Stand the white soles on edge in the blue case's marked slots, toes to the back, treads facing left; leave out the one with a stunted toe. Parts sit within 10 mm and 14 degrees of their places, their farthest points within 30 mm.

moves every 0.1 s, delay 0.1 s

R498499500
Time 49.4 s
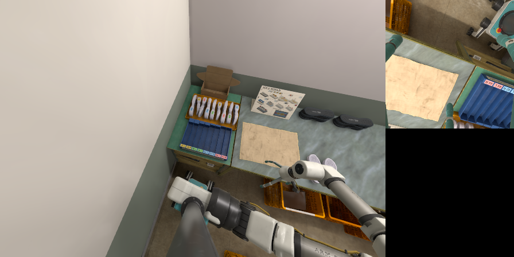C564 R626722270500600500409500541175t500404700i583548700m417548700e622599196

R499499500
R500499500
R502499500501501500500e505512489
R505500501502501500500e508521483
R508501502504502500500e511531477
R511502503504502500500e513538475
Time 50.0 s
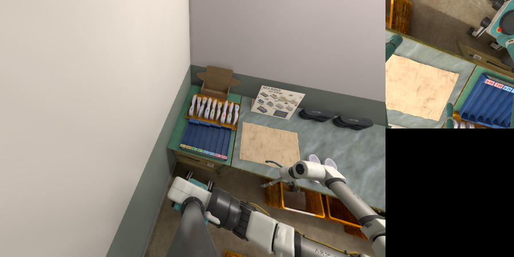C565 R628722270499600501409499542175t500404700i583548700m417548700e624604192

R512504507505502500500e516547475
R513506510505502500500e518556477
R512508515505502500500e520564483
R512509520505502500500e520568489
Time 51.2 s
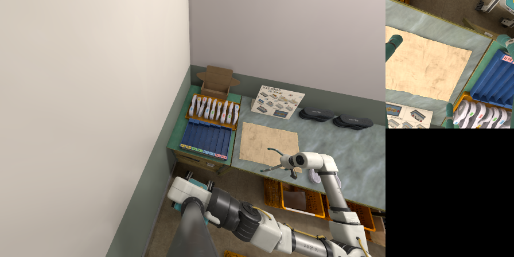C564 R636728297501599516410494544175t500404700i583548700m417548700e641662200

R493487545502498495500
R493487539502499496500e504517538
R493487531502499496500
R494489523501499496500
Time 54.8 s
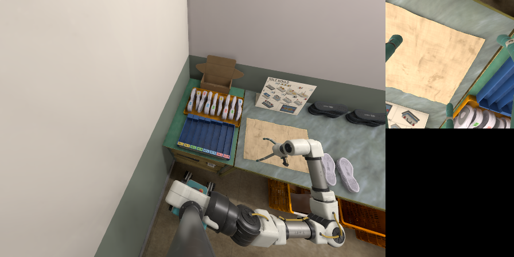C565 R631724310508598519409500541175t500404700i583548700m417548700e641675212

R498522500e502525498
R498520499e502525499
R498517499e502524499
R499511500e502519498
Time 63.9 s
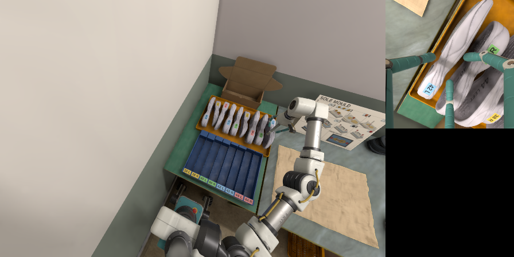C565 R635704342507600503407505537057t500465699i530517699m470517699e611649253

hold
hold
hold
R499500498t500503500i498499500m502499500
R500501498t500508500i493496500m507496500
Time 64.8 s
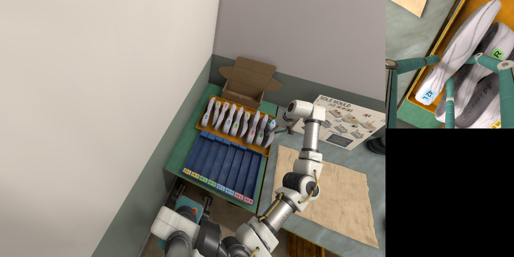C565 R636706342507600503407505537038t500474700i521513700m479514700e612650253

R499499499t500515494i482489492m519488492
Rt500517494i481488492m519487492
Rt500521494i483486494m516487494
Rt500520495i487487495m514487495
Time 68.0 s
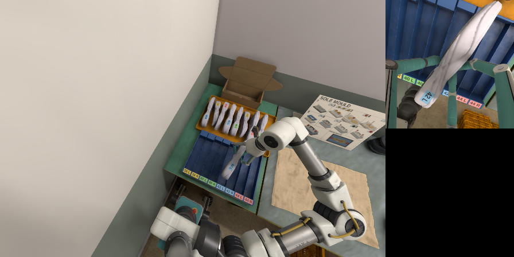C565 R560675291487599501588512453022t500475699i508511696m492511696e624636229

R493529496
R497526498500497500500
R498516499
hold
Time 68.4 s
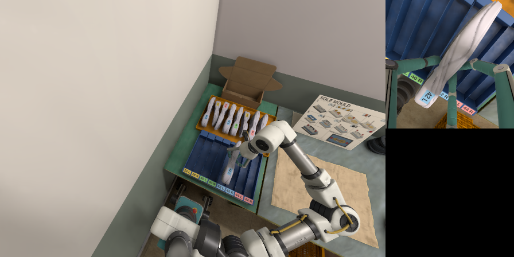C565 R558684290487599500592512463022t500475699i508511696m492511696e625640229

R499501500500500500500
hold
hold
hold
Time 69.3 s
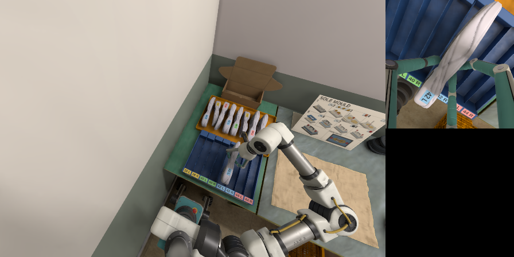C565 R558687290487599500592512464022t500475699i508511696m492511696e625641229

R498529499
R498536499
R498539499
R499535499
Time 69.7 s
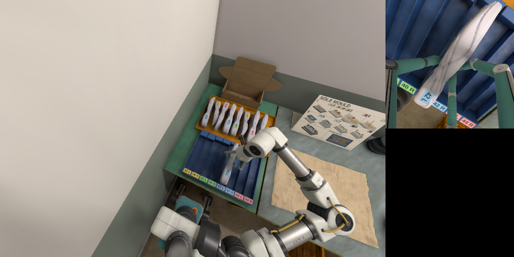C565 R558697290489599501593511464022t500475699i508511696m492511696e626646228

R499529500
R499520500e503508494
R499514500
hold
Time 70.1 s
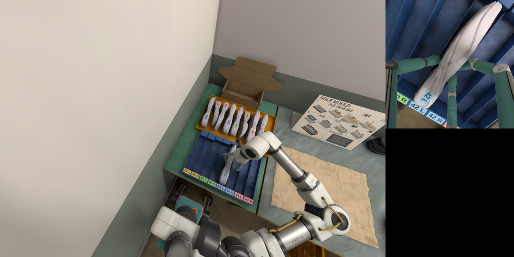C565 R558706290489599501593511464022t500475699i508511696m492511696e627649227

hold
R498500499t500521494i492486496m508485495
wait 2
R499499500t500516496i494490497m507490497
R499498500t500505499i498496499m502496499
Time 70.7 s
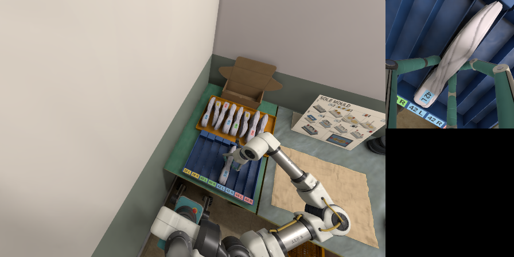C565 R558706290489599501593511464023t500474699i508511696m492511696e627649226

Rt500499500i501500500m499500500
Rt500499500i501501500m499501500
R499498499t500499500i502501500m498501500
R500497498t500498500i502501500m498501500
R501497498t500494500i509503501m492503501
R502495498t500489500i517506502m484506502
R501490498t500492500i517505502m484505502
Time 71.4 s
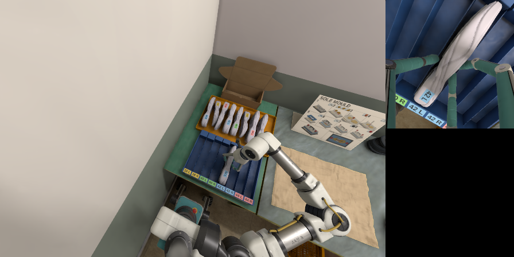C565 R558706290489599501593511464035t500468699i514514697m486513697e627649226

R501483499t500497500i512503502m488503502
R500470500t500502500m494501501
R502460502i503500501m497500501
R511461511501500500500
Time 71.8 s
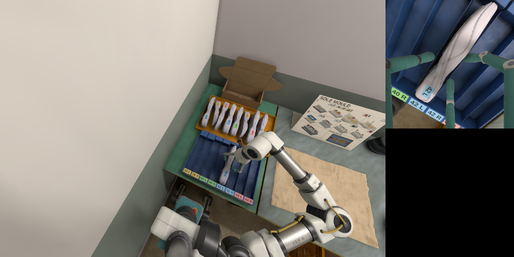C565 R559700290489599501593511464057t500464699i529518699m471518699e627646226

R522469520502500500500m499500500
R535483532503500499500
R544491540503501499500e500498500
R550497546503501499500e499499503
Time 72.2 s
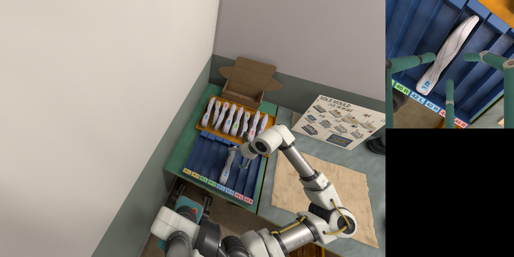C565 R567691297488599503593512464057t500464699i530517699m470518699e626644227

R553498547503501499500
R554499548504501499500
R554499548504501499500
R553499548505501499500
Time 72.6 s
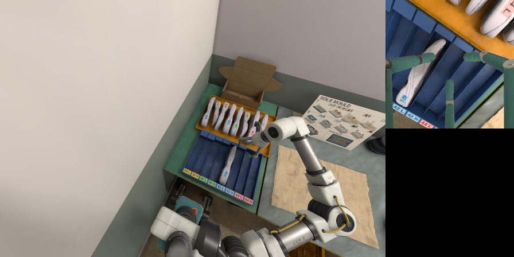C565 R584690312489599506592513464058t500464699i530517699m470518699e625643229

R553499548505501499500
R553499548505502499500
R553499548504502499500
R553499548504501498500
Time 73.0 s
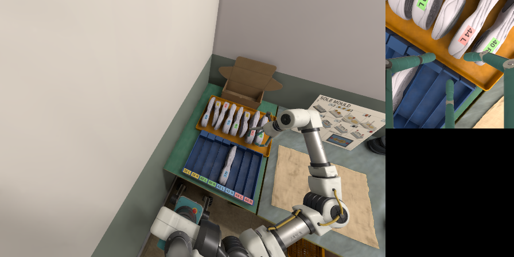C565 R602690328489599511592515463058t500464699i530517699m470518699e621643237

R552499547504501498500
R550501545504501498500
R546504541504501499500
R535507532504501499500
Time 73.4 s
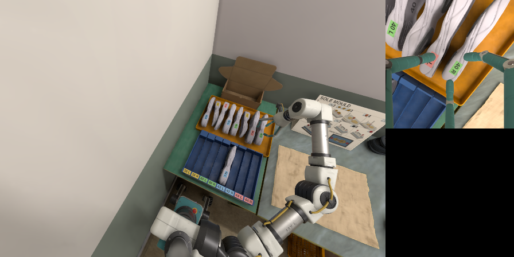C565 R619691344489598514591516463058t500464699i530517699m470518699e614642249

R524508522
R512505511
R504502505
hold
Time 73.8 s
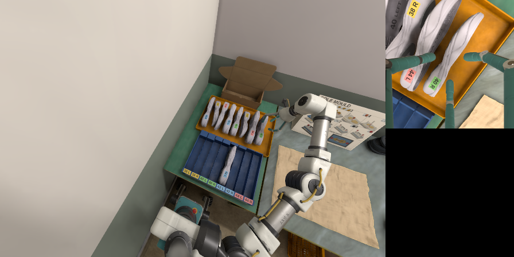C565 R627693351489598517591516462058t500464699i530517699m470518699e609641254

hold
hold
hold
R499506499500500499500
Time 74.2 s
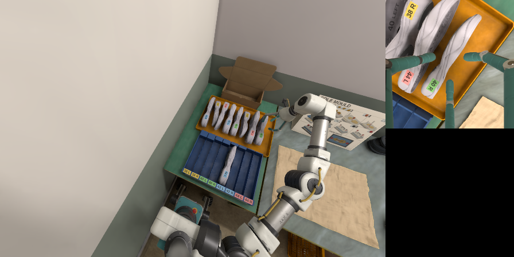C565 R627694352490598517591516462058t500464699i530517699m470518699e609642254

R499514499
R499524498
R499529498
R499530498
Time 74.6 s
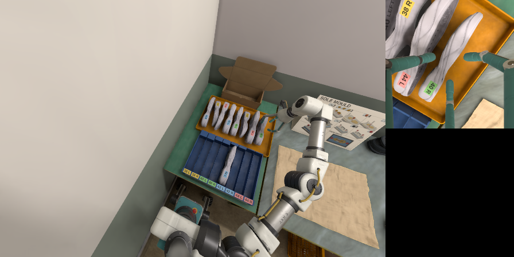C565 R628700351491598517591515462058t500464699i530517699m470518699e611645253

R499526499
R498520499
R498513499
R498507499
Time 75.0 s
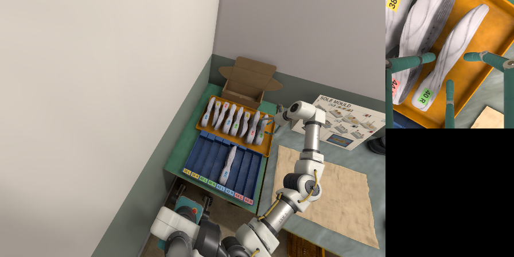C565 R628708351491598517591515462058t500464699i530517699m470518699e612649252

hold
hold
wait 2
R497499499t500505500i495497500m505497500
R496500500t500510500i491495500m509494500
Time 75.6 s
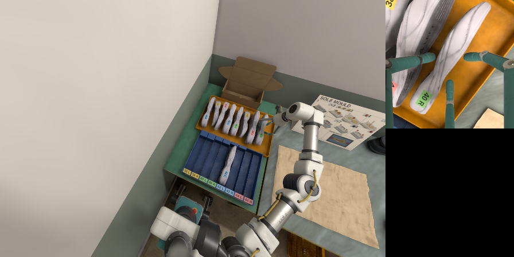C565 R628709351491598517591515462057t500465699i530517699m470518699e612649252

R495501501t500511500i490494500m510494500
R495501501t500511500i491495500m509495500
Rt500503500i496497499m505497499
Rt500509497i488493496m512492496
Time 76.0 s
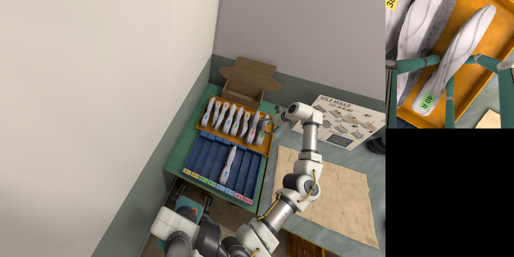C565 R627710352491598517591515462036t500474700i520512700m480513700e612650253

Rt500516494i480488491m520487491
Rt500518494i481488492m520487492
Rt500521494i483487493m519486492
R498497499m514486494
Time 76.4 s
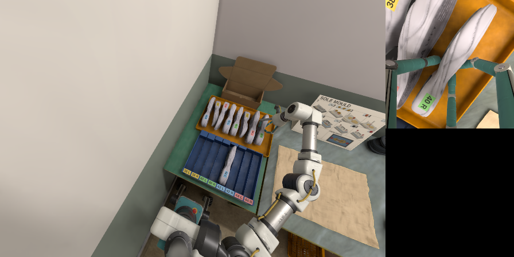C565 R626710352491598517591515462023t500475698i509511696m491511696e612650252

R498491499m511486495
R498482499
R498466498
R498451496500500499500
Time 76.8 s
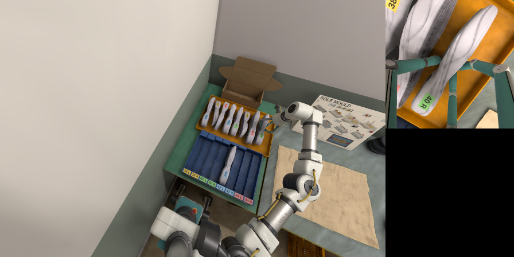C565 R626707352491598517591515462021t500475698i507511696m493511696e611648253

R495439490i490486495
R490434482
R483439469
R476449459
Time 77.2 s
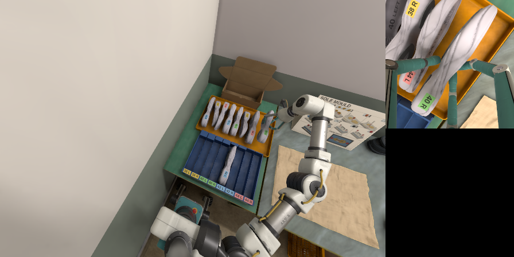C565 R625689349492598517592515462021t500475698i507511696m493511696e613639250

R465465452i490485494m509485494e525491458
R455479450
R445490453
R440496457
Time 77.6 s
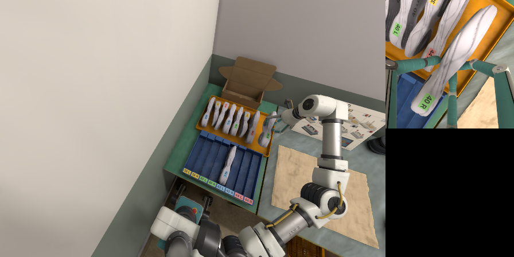C565 R614678335492598518592514462021t500475699i507510696m493511696e621637236

R437499461499499501500
R435499463
R434499464i491484494m508484494
R434499464
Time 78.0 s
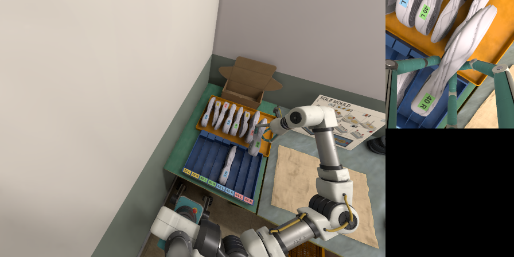C565 R595678322492598518592514463021t500475699i507510696m493511696e624638229

R434500464
R434499464e501497497
R434499464499499501500
R435499464
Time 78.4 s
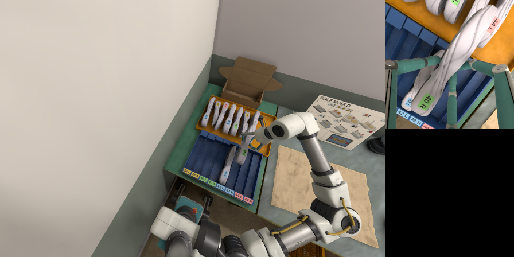C565 R574678311492598518592514463021t500475699i507510696m493510696e624637228

R435499464
R438499465500499500500
R445501469i492483494m507484495
R456504475
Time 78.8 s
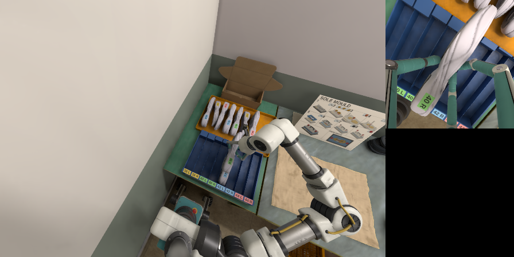C565 R553677299492598517592514464021t500475699i507510696m493510696e622635233

R472509484
R485513492e501504500
R494511497
hold
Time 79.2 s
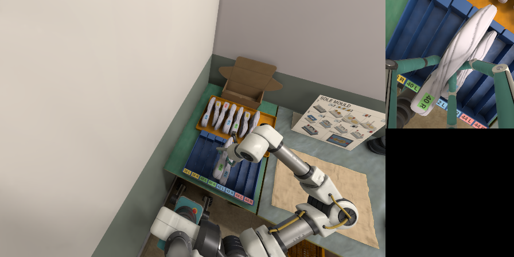C565 R545681294492598517592514464021t500474699i507510696m493510696e621634235

hold
hold
Rm506484495
hold
hold
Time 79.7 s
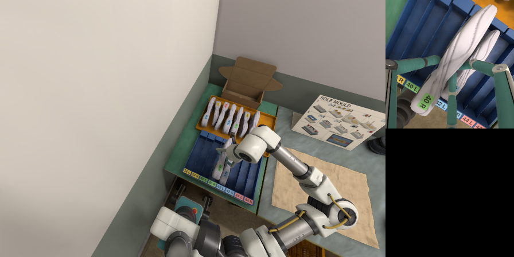C565 R545682294491598517592514464021t500474699i507510696m493510696e621635235

hold
R499499500
Ri493483495m505484496
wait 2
R499501500499500499500
R499504500497499498500
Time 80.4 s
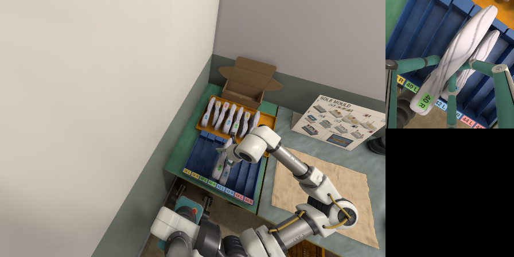C565 R545682294491598517592514464020t500474699i507509696m492510696e621635235

R498511500496499497500
R498519500496499497500i494482495
R498530499498499497500
R499538499
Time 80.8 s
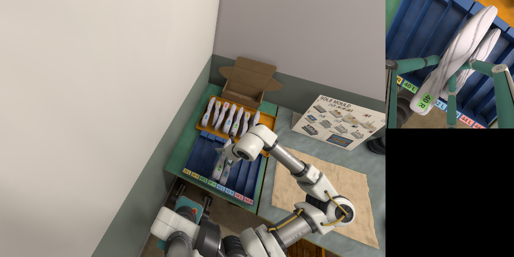C565 R545686294494599513593510465020t500474699i507509696m493509696e620636237

R499544499
R499546499
R499541499
R498533499500500500500i495482495m504484496e504515495
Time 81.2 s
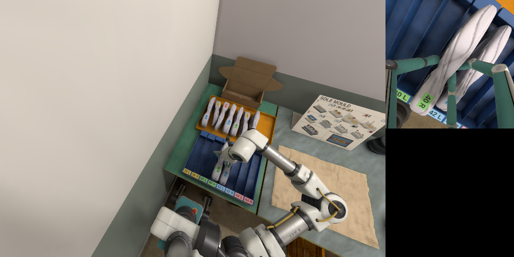C565 R545701294495599513593509465020t500474699i507509696m493509696e622644237

R498523499
R498516499
R499509500
R499504500
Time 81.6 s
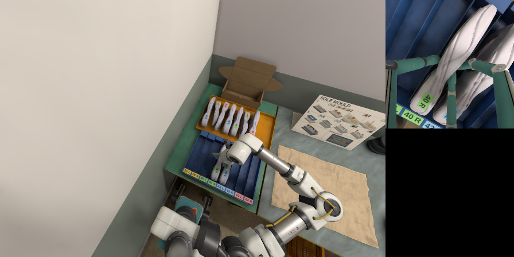C565 R545709294495599513593509465020t500474699i507509696m493509696e622647237

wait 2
R499499500t500511497i497492497m502493498
R499498500t500499500i500500501m500500501
Ri501500500m499500500
Rt500499500i501501500m499501500
R499498499500500499500t500499500i502501500m498501500
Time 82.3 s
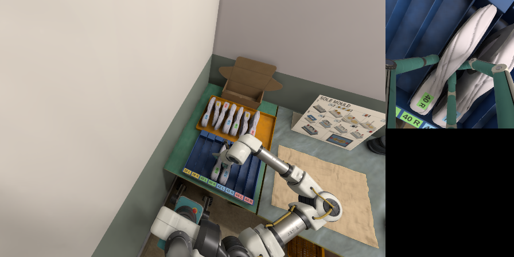C565 R545709294495599513593509465024t500471699i508510696m492510697e622647237

R499498499499500498500t500498500i503501500m497501500
R500497499499500497500t500491500i515506501m484506501
R500495499499501497500t500490500i518507502m480508502
R500490499t500493500i516506502m484506502
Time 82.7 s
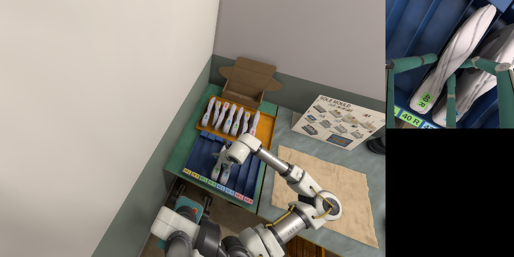C565 R546709294497599512593507465047t500463699i521515698m478515698e621646238

R499482499t500499500i509503501m492503501
R499467500t500503500i504501501
R501455502t500504501i502500501
R508455509
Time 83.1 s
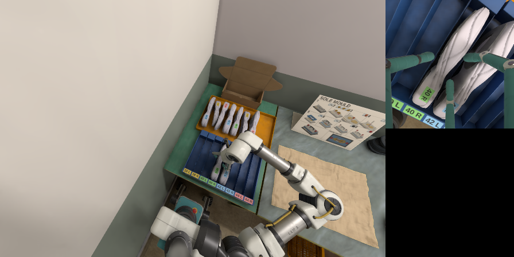C565 R546701294498599512593506464058t500464699i530518699m470518699e621642239

R518463517t500501500i501500500
R532478530
R543489540m499500501
R550496547500501500500e503503495
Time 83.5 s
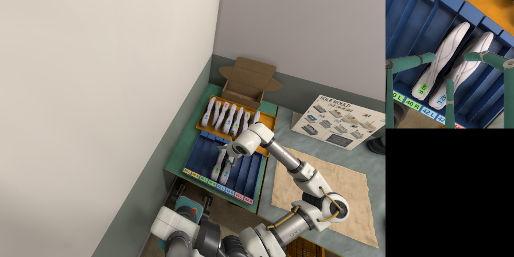C565 R555691302498599511593506464058t500465700i531518699m470518699e621639238

R553498549
R554499550500501499500
R554499550
R553499550500501499500
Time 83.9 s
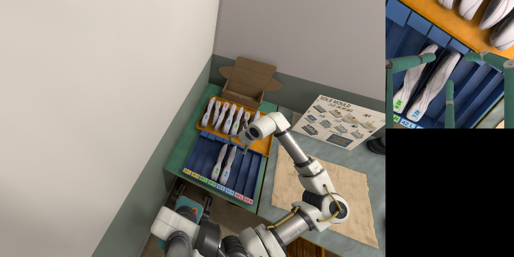C565 R572691318498599510593506463058t500465700i531518699m469518700e621640238

R553499551
R553499550501501499500
R554499550
R553499550501501499500
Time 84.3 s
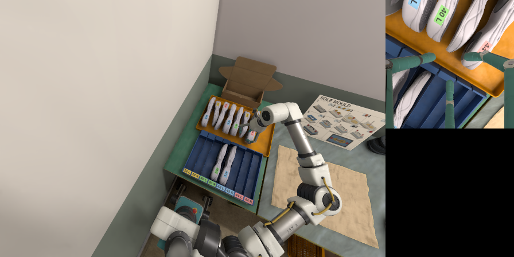C565 R590691335498599510593506463058t500465700i531518699m469518700e617640245

R553499550
R551501548501502499500
R547504544
R536507534
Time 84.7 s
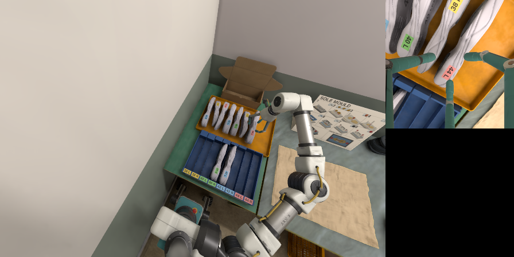C565 R607692350498599510592506461058t500465700i531518699m469518700e608639255

R524508523
R512506512
hold
hold
